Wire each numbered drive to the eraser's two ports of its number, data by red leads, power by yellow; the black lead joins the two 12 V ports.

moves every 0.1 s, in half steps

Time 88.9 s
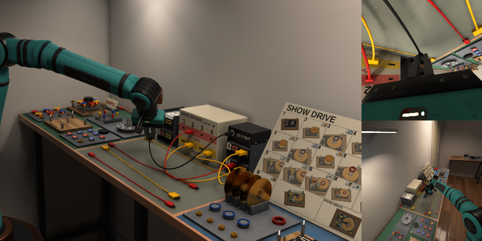C515 R479624647507582557401500513010

R576424434501548498500
R579428431501548498500
R582434429501548498500
R585444426500548500500
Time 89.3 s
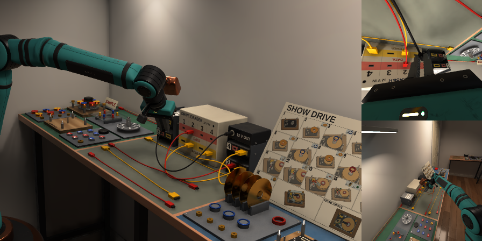C515 R492613636522582553408500539010

R587452424500548500500
R590460423499548498500
R590466421499548498500
R590468423499548498500
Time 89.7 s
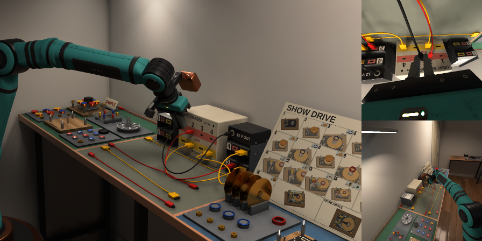C515 R507606623536582545422500563010

R589474433501546498500
R587486464501540498500
R578498495499532498500
R563506519499520498500
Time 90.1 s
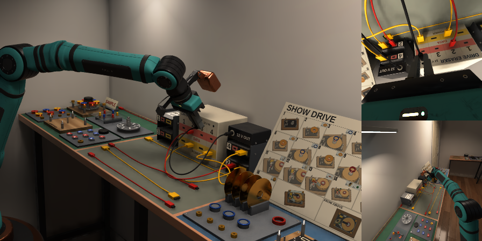C515 R521605617545582536438499578010

R545506527
R524500517
R510498509
hold
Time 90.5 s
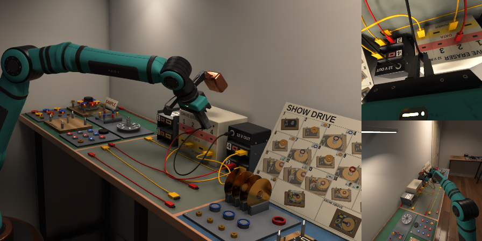C515 R526605620546582535440500580010

hold
hold
hold
R501498502
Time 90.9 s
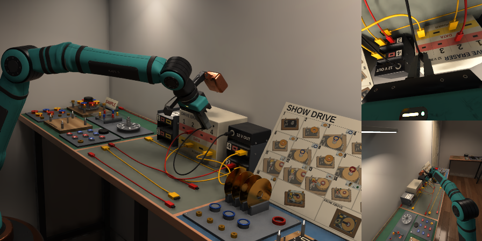C515 R526606620546582535440500580010

R507498506
R510498509
R509498511
R509496511500502500500
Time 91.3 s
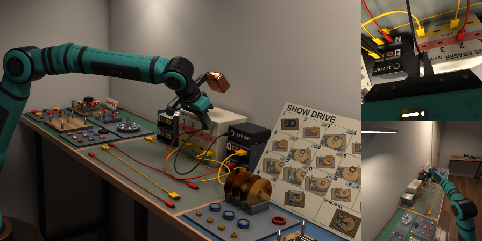C515 R528606621546582535440500580010

R511496513
R516498517
R518498519
R519500520
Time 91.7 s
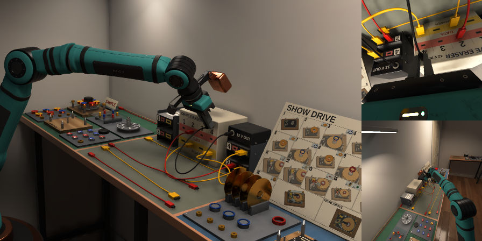C515 R529606622545583534440500580010

R519500520
R515500514
hold
R515500514503500497500
hold
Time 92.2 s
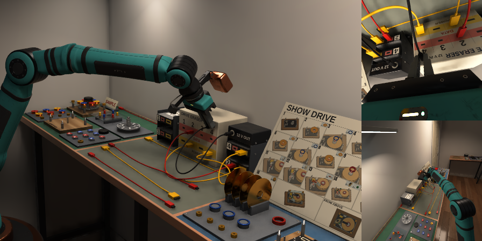C515 R530606623545583533440500580010

hold
hold
R507500506
R498500499
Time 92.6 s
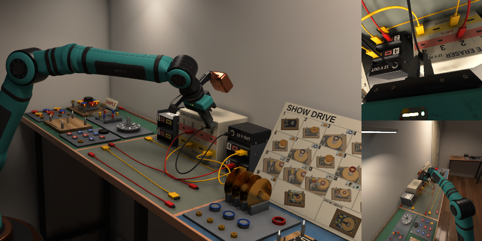C515 R530606623544583533440500580010

R496500499
R498500499504500495511
hold
R499500504
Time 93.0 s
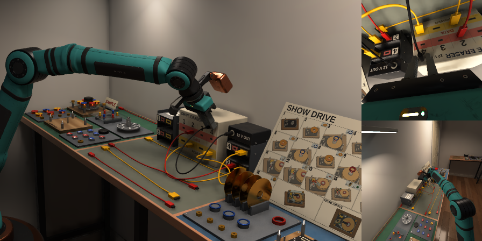C515 R530606623546582535440500580021

hold
hold
R496496499500500500500
R498496499
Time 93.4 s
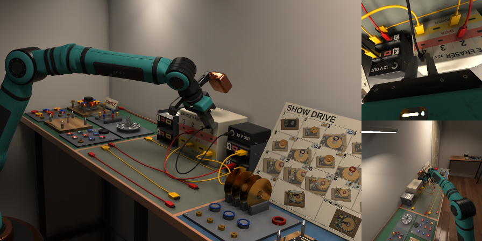C515 R530606623546582535440500580021

hold
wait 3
R487482494498498499500
R475470491496494499479
R457460499490484497500
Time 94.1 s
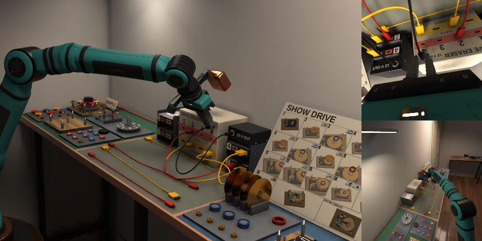C515 R528604622546582534439501579011

R441462511484474498500
R426474529480466497500
R408480547478460498500
R419500561478458496500
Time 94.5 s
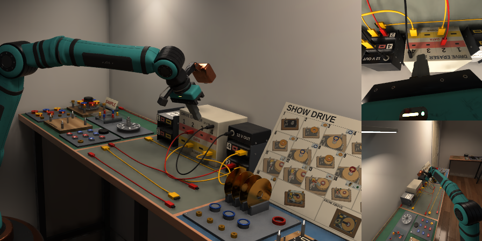C515 R517600627542584533426512566000

R441528563476458496500
R452528553481464495500
R466514534
R481504516
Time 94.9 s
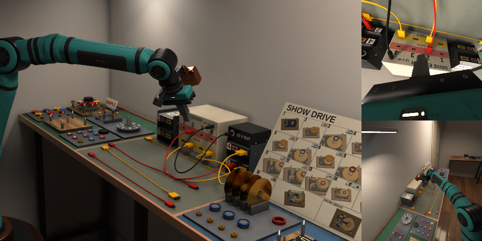C515 R510604635539587532416520550000

hold
hold
R498496501500500500500
hold
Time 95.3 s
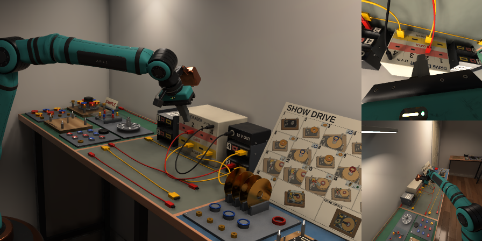C515 R510605636538587532415519549000

hold
hold
hold
hold
R490502508499494498500
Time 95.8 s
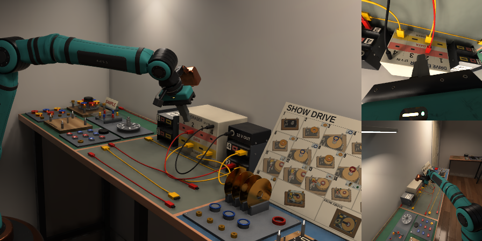C515 R510605636538587532415519549000

R482506520495488496500
R469514539488478492500
R458518555484470489500
R450526567481464486500
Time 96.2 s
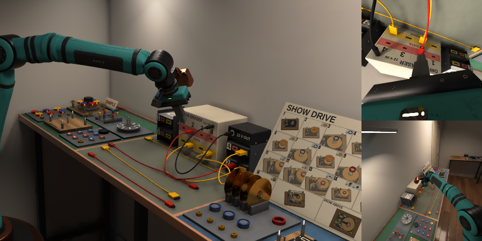C515 R506608642538587531411526537000

R447530573480460484500
R446532574480460482500
R446534576482458481500
R444536576485460479500
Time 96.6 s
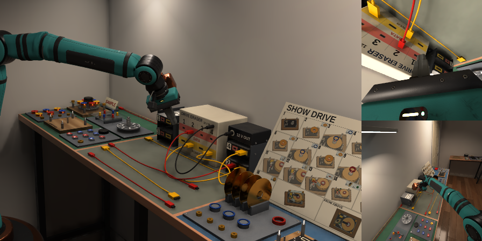C515 R498613655540587530408538512000

R443536578485458477500
R443538578486460475500
R443536580488458476500
R443538580490460475500
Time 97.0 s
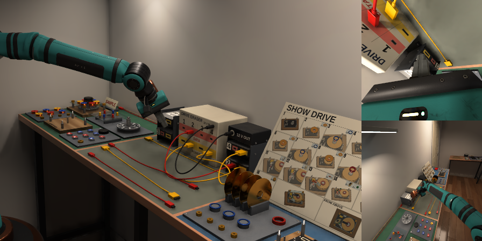C515 R489620668544583533414550488000

R443538580492460475500
R443538580495460474500
R442540582497460474500
R443540580499462473500
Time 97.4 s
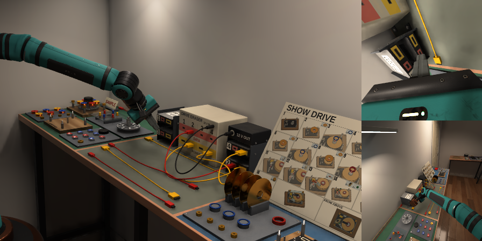C515 R480627681548578541428561467000

R443540578501464475500
R451534563503472480500
R461526550502478486500
R477516529
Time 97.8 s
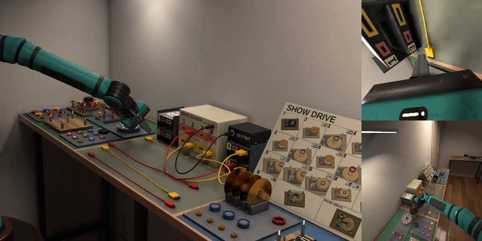C515 R473633692549572549441569457000

hold
R495500505
hold
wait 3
R505504505
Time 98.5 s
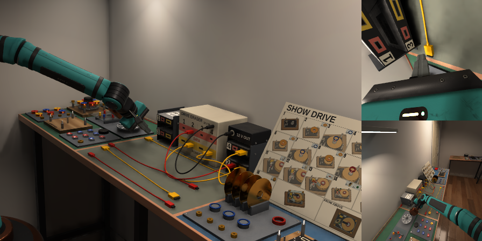C515 R472634693549572549442569457000

R511512513
R516518519502498501500
R515520521
R512516516
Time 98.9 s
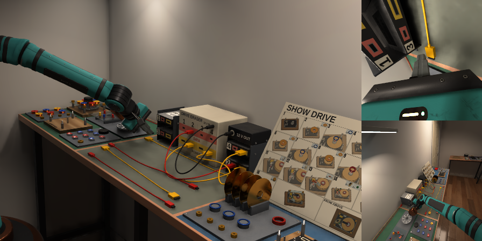C515 R475636695548572550442569457000

R509514513
R506510508
R505508505
R494506498
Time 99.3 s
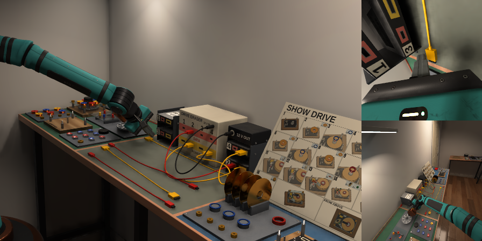C515 R476639697548572550443569457000

R482504489
R467500476
R458498470
R458490470
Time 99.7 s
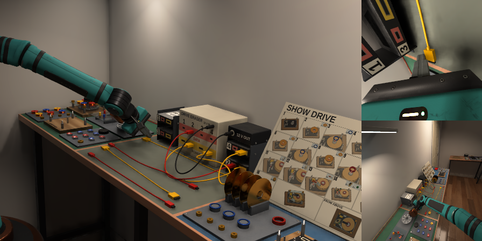C515 R473639695548571551443570457000

R466482474
R480468484
R491458493
R498466499
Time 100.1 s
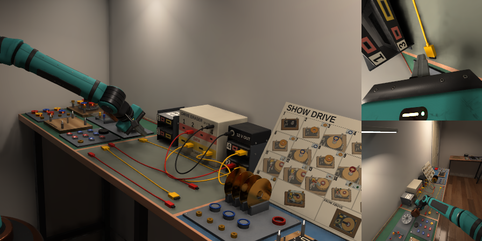C515 R469636691548571551443570457000

R499480502
hold
hold
hold
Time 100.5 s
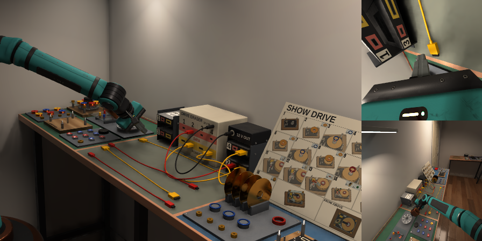C515 R469633692548572551442569457000

R499496498499498504540
R497496495497496510540
R498494491493494517540
R496494491492494523525
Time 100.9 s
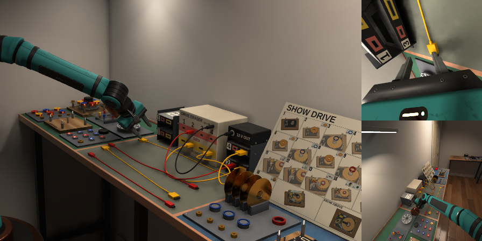C515 R469633691543575550440565454058

R496494491491492525500
R494494490493492527500
R497494489493492527500
R497494489493492527500
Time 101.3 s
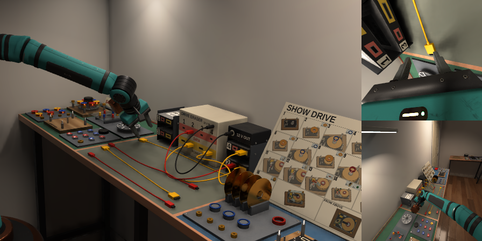C515 R469633689529583548433553449058

R496494491493494527500
R494494490493494527500
R494494490492494529500
R496494491493494527500
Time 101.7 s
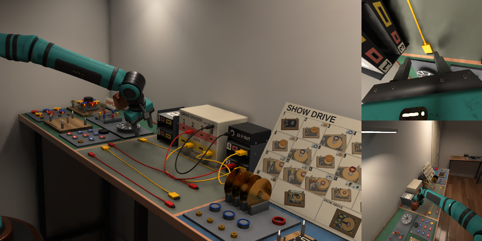C515 R468632688514588546427540444058

R496494491492494529500
R496494491493494527500
R497492489493496527500
R497494489493496527500
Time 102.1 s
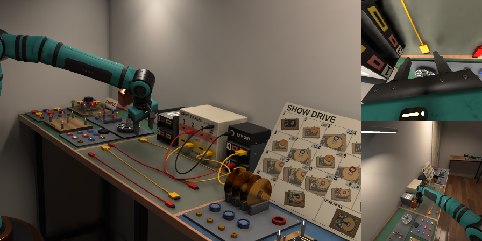C515 R468631686498591542424526441058

R497494489492496529500
R496494491494496529500
R494494490494498529500
R494494490495498528500
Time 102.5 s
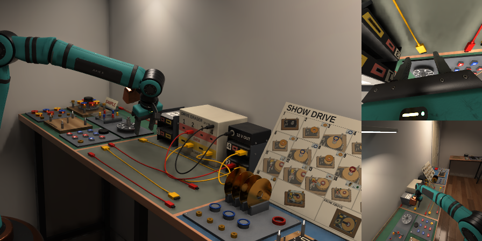C515 R468631684482591539422511439058

R496494491494498523500
R498494493495498519500
R497496495496500513500
hold
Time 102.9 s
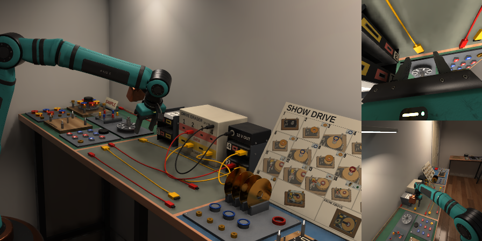C515 R468630683473589536421501438058

hold
hold
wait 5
R495508505
R490520508
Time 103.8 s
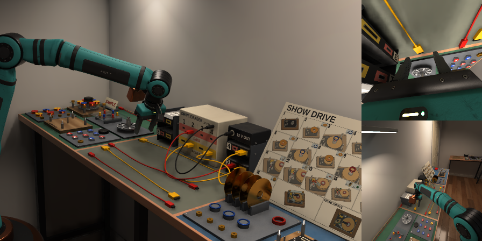C515 R467631684472589536421500438058

R486536513500502500500
R486546513
R489544509
R493538504
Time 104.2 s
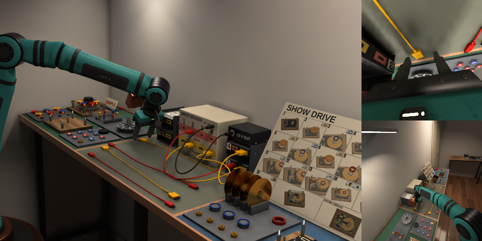C515 R466639685472589536421500439058

R498522501
hold
hold
R498498499501500498460
